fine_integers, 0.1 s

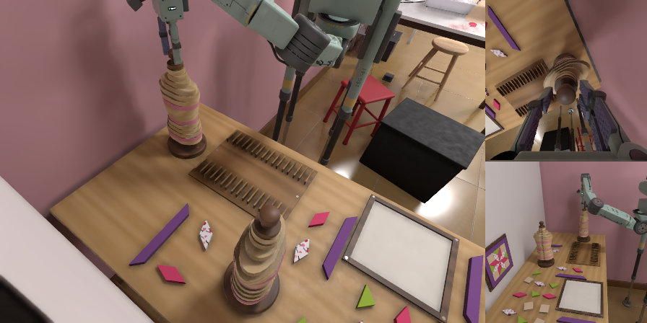R 606 -352 344, 0 0 -100, -63 -78 0, 46. Base. Camera 1150 76 695, -61 -23 -76, -42 91 6
60575,-35186,34405,29605,-10455,-29,4647,0,0,0

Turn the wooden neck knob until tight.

60672,-35222,35063,29458,-10402,571,5241,2,0,0
